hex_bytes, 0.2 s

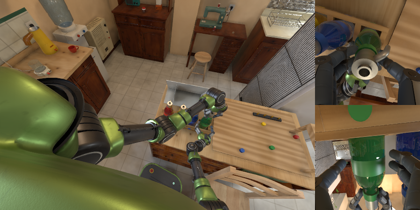R 357 860 355, 31 19 93, -95 0 31, 80, tips 0 -49 145, 12 47 146, -12 48 146. L 369 759 384, -6 100 1, 99 6 -13, 32, tips 0 24 144, 12 -25 146, -12 -24 146. Base. Camera 965, 0 85 53, 100 0 0

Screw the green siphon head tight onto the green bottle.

8008008008008008005CA8008008008008008008008008007F37F37D07EB80C6DBDE9800800800800800800800800800800800800
